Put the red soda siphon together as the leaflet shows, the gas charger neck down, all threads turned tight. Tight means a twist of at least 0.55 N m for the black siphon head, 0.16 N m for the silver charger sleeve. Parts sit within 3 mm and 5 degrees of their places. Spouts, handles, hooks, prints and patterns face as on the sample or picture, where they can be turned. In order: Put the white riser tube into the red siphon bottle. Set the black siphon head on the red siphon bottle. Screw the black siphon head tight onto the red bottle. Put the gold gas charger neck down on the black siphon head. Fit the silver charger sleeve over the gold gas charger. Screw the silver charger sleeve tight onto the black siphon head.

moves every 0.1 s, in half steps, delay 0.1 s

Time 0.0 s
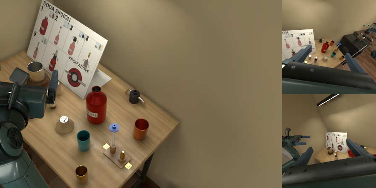C548 R452608358491522597599513507110e485659275 L397623410591541511517489402110e324672408

hold
B501499496
B504496486
B508491473
B512487459
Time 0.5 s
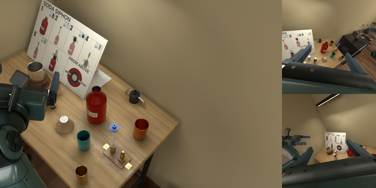C548 R455608354495522597599513503110e486659271 L403623409591541507513489402110e330672410

B516483447
B518480438
B520478430
B521477426
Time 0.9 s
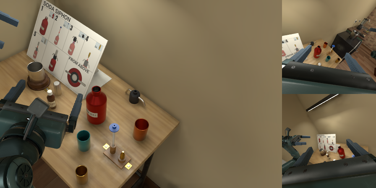C548 R474608339512522597598513485110e488659251 L432623402591541491495489401110e360672416

B522476424
B522475424
B520477429
B519479435
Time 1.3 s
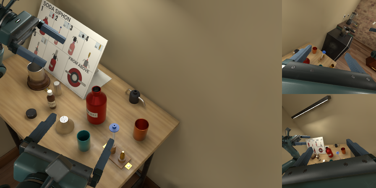C548 R492608315533522592592513464110e486659226 L465623386586541471474489404110e398672415

B517482442
B514485452
B510489465
B506493478
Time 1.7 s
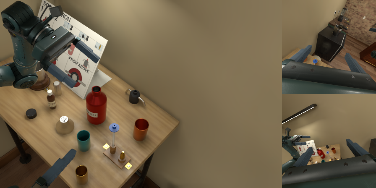C548 R501608297546522586586513451110e482659211 L484623371581541459460489409110e422672410

hold
hold
R498500504500498500460 L498502504500500500460 B500500500
R498510514502492501460 L505514513501498503460
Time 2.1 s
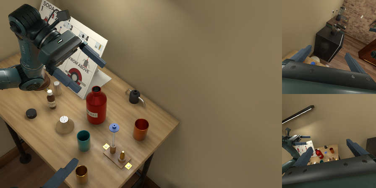C548 R501608296546522586586513450104e481660209 L486624370581541458458489410101e425672410

R500522529503484503460 L516532527502496505460
R501538551506470507460 L526554549505494509460
R500550566507458510460 L531570565505492513460
R501558573503450512460 L536578574507488519461
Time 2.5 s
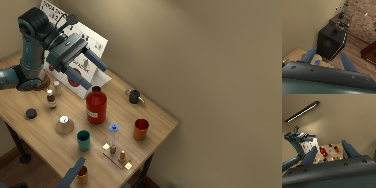C548 R501616305528521594593519469073e482668214 L490634379580547462463489408070e419676412

R503562574500446515460 L539582578508484521500e473516510
R501564578493450515465e530518549 L536584583510482522500e478512510
R501566578485460513500e540508556 L534584584510482522500e479508512
R501566580476474509500e544494558 L529582584509482519500e481504513
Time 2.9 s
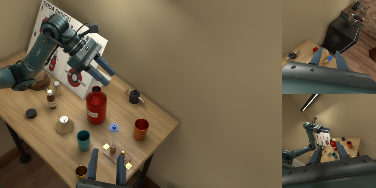C548 R501630322491526596596529501037e488672224 L498651396575562475476490404040e414678415

R502568580471486506500 L528582583509480519500e482504511
R502568580465498499500 L525582584509480519500e485502508
R504570581459510494500 L522584585508480517500e489502506
R503568579455518488500 L521582583507482514500
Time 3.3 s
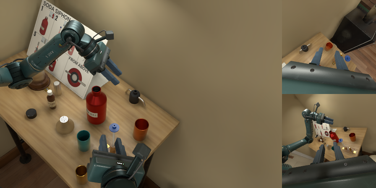C548 R501645339486549586595530498029e498668238 L504669414568573489491493401040e411679416

R503568579454524485500 L520584580507482514500
R503566579452528484500 L519584582508482512500
R501564578452526484500 L520586580506482511500
R499562574454522485500e514470626 L522586576505484509500
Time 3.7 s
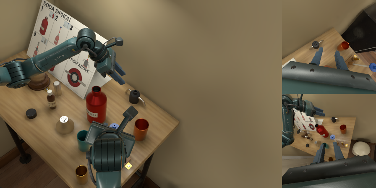C548 R501659356505576565596515475029e505660259 L508687432561579500504497400040e410679417

R497564573458520487500 L524588571504488506500
R496560566466516493500 L529584562503490503500
R498554552476510495500 L531576547503492503500
R502544534487504499500 L528558524
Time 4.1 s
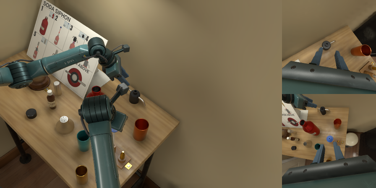C548 R500673371517590541593500462029e504656281 L514708446557582507512499401040e414678415

R505530518496502500500 L524538509502498501500
R503516508 L515518500
hold
hold
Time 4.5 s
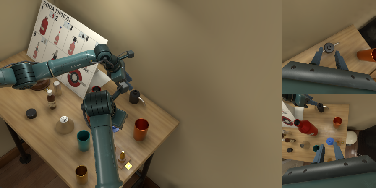C548 R501676373517590540592500462029e504657283 L516711446557582507513500401040e417676414

hold
hold
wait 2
R505520504 L510518498
R511540510 L520536496
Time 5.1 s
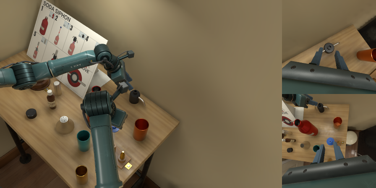C548 R501678373517590540592500462029e503658283 L517712446557582507513500401040e418676413

R513552515 L528546497
R513550519 L530542503
R508538517 L523532502
R506524511 L515520500
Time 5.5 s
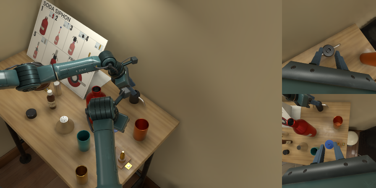C548 R503687376516590540593500462029e502662284 L522720446557582507513500401040e424673409

R502510505 L506510501
R500504500
hold
hold
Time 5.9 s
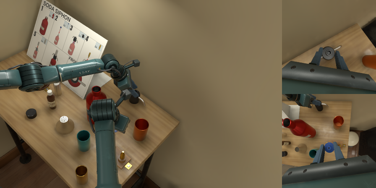C548 R504689377517590540593500462029e502663284 L524722446557582507513500401040e426672408

R500500500
hold
R500500500500500500478 L500500500500500500470
hold
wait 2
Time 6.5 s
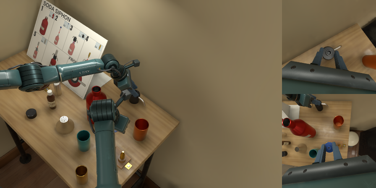C548 R504689377517590540593500462014e502663284 L524722446557582507513500401027e426672408

hold
hold
hold
hold
R500482500 L500480500
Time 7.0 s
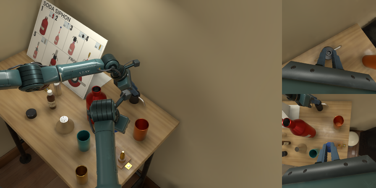C548 R504689377517590540593500462012e502663284 L524722446557582507513500401019e426672408

R500460500 L498460499
R497430501 L486442496e479514512
R497412501500498500500 L471432491e466524517
R494408504500496500500 L453422487
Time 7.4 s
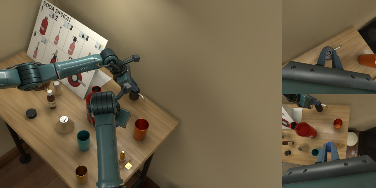C548 R504674377516590540593500463012e503656287 L520709445557582508513500401019e421675411

R489414510500494500500 L437414484
R480422524500492500500 L426414483498502499500
R469428539500488500500 L421414485498504499500
R457436555500486500500 L417416488
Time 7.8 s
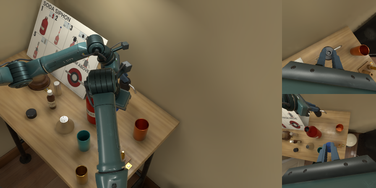C548 R500659382514590541595500468012e502645294 L506693442557582507512500401019e409678418

R448442569501484498500 L417418494e454498527
R444446578501482498500 L417422508500502500500
R442450577502482501500 L424428522500504500500
R447450572502486501500 L437438541
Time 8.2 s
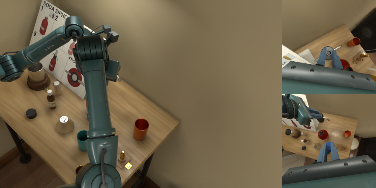C548 R489648397509590542598500480012e494634310 L489677443557582506510501401019e399677425

R454450562501490498500 L450450552
R466460546501492498500 L462462544
R478472529 L472470527
R491486514 L487482509
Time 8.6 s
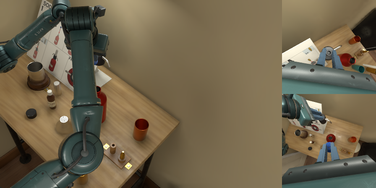C548 R481639408507590543599499486012e485625319 L480668452557582506510500400019e395671429

R498494504
L500500500
hold
hold
R505504518
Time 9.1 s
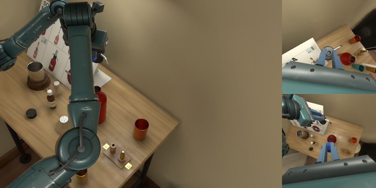C548 R481638408507590543599499485012e484625319 L480668452557582506510500400019e394671429

R511508538499500502500
R515514549
R515522549
R509540533503500499500
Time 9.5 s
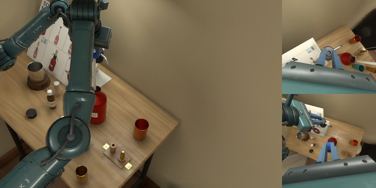C548 R484641417506590542599500486012e476622325 L480668452557582506510500400019e394671429

R504560515
R505576504
R504582500
R500584500
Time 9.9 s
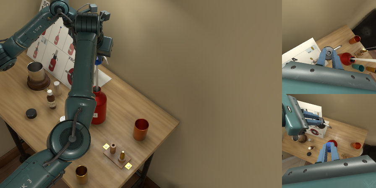C548 R484656419506590544599500486012e479631325 L480668452557582506510500400019e394671429

R498586499
R500584500
R503584499
R500576500
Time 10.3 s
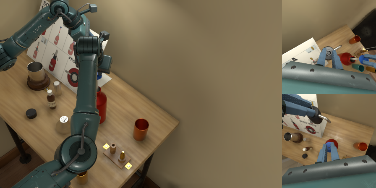C548 R484677419506590544599500486012e482642322 L480668452557582506510500400019e394671429

R500566500
R500548500
R500532500
R500516500
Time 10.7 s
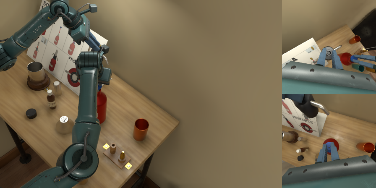C548 R484686419506590543599500486012e482649321 L480668452557582506510500400019e394671429

hold
hold
R502502501500502500500
R504506500
R504508500
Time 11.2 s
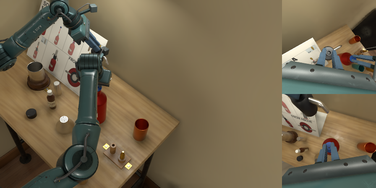C548 R484686419506590543599500486012e482649321 L480668452557582506510500400019e394671429

R503510499
R500512500
R500500500
hold
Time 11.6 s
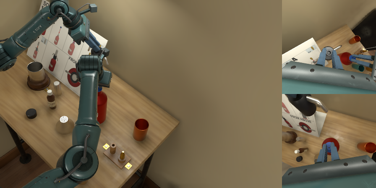C548 R484687419506590543599500485012e482649321 L479667452558582506510500400019e394671429

hold
hold
hold
hold
R502500501500500500516
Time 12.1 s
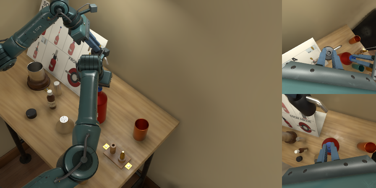C548 R484687419506590543599500485012e482649321 L480668452557582506510500400019e394671429

hold
R500500500
hold
hold
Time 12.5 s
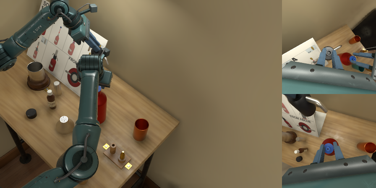C548 R485687419506590543599500485028e482649321 L480668452557582506510500400019e394671429

hold
hold
R498478495500500500540 L497500492
R499458488500498500540 L497500483
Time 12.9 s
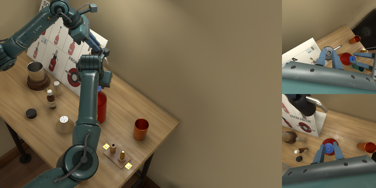C548 R484687419506590543599500485029e483649321 L480668452557582506510500400019e394671429

R502450481504496500540 L493498472
R510460474513494500540 L492498465
R521486464524486500540 L490500456
R531516453534480503540 L489500448
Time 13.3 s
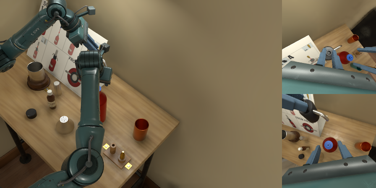C548 R485678415505587550599501489065e490650312 L478668446558582506510500400019e393674429

R535540448546470506540 L487498443e483504503
R533552447554462507500 L487500439e480500506
R528554454555460510500 L485500442e485500504
R525552461552462511500 L486500445e484494506
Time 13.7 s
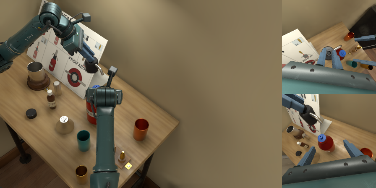C548 R493688402483561577598505518106e497671287 L475667432558582506510501400019e389674429

R521554468548464511500 L489500448497502501500e486492507
R519558473544466509500 L490500451e490492507
R511558485540470508500 L490500456e489488510
R497546505531478505500 L490500465e490488508
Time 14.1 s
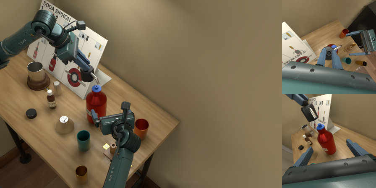C548 R496699396462536585592504540110e489686281 L473668422557582505509500400019e387672431

R485534522519486502500 L492498474
R481520531511492501500 L496498480
R484510526 L497500488
R494502513
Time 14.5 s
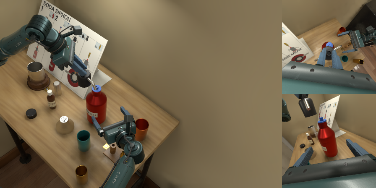C548 R494706401453524585587500549110e484688289 L471668417557582505509500400019e386672431

hold
R500500500
hold
hold
hold
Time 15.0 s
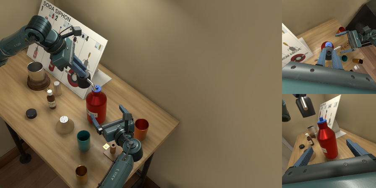C548 R493706402453524585588500548110e484688289 L471668417557582505509500400019e386672431

R486506516
R472514531
R458520547 L500500500
R456522552
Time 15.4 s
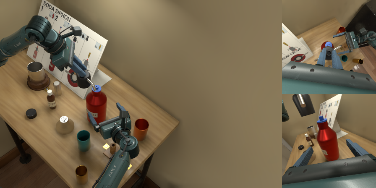C548 R488709408453524585587500549110e482688294 L471668417557582505509500400019e386672431

R459518556499500502500
R467516553
R478510538500500500500
R486506525
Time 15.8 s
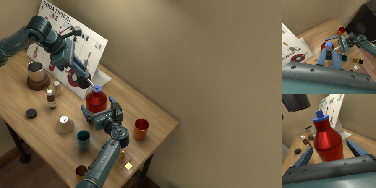C548 R481712418452524585587500549110e476686305 L471668417557582505509500400019e386672431

hold
R498502504
hold
hold
hold
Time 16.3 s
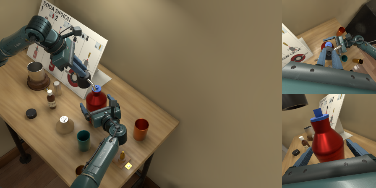C548 R480712420453524585587500549110e475685306 L471668417557582505509500400019e386672431

R500500500500500500463
hold
hold
hold
hold
